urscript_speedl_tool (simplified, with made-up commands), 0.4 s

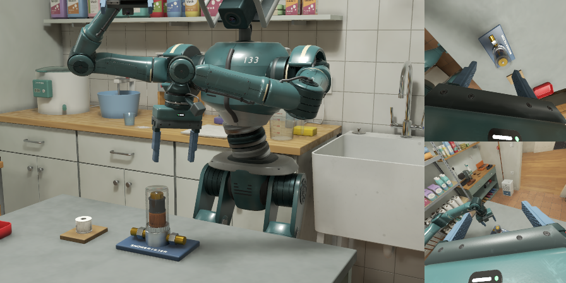R -223 -57 1461, 12 36 -93, -99 1 -12, 110. L -93 294 1270, -11 99 2, -92 -9 -37, 78. Base. Camera 528, 0 20 98, 100 0 0

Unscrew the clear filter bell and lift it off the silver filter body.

right: speedl(in_tool([0.000, 0.000, 0.000, 0.00, 0.00, 0.00]), a=5)
right: rq_move(0)
left: speedl(in_tool([-0.039, 0.072, 0.109, 0.19, 0.12, 0.26]), a=5)
left: rq_move(74)
set_base([0.000, 0.000, 0.000])
